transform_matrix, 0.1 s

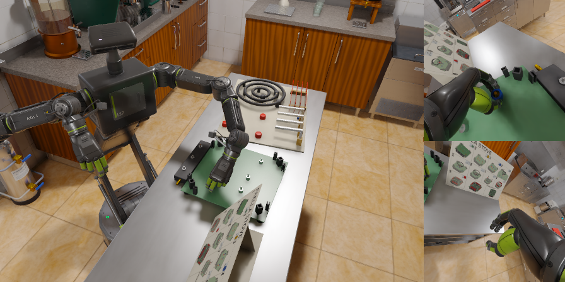R 440 -289 1166, 0 0 -100, 100 0 0, 28, tips 16 25 124, 24 69 125, 7 69 125, -10 41 66, -22 39 60. L 583 89 952, -20 -9 -97, -44 90 0, 22, tips 15 -27 124, 24 -64 126, 6 -64 125, -10 -43 56, -22 -41 51. Base. Camera 1245 -494 1948, -57 49 -65, 63 77 3
right matrix: 0.005 1.000 -0.002 0.440 1.000 -0.005 0.001 -0.289 0.001 -0.002 -1.000 1.166; gripper: 0.028; thumb: 0.016 0.025 0.124; index: 0.024 0.069 0.125; middle: 0.007 0.069 0.125; ring: -0.010 0.041 0.066; little: -0.022 0.039 0.060
left matrix: -0.876 -0.438 -0.203 0.583 -0.427 0.899 -0.095 0.089 0.224 0.004 -0.975 0.952; gripper: 0.022; thumb: 0.015 -0.027 0.124; index: 0.024 -0.064 0.126; middle: 0.006 -0.064 0.125; ring: -0.010 -0.043 0.056; little: -0.022 -0.041 0.051
base: 0.000 0.000 0.000

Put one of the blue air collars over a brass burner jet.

right matrix: 0.005 1.000 -0.002 0.440 1.000 -0.005 0.000 -0.289 0.000 -0.002 -1.000 1.165; middle: 0.006 0.069 0.125; little: -0.021 0.039 0.060
left matrix: -0.876 -0.436 -0.204 0.583 -0.426 0.900 -0.094 0.088 0.224 0.004 -0.974 0.949; gripper: 0.007; thumb: 0.016 -0.036 0.122; index: 0.023 -0.057 0.124; middle: 0.006 -0.062 0.124; little: -0.021 -0.041 0.051
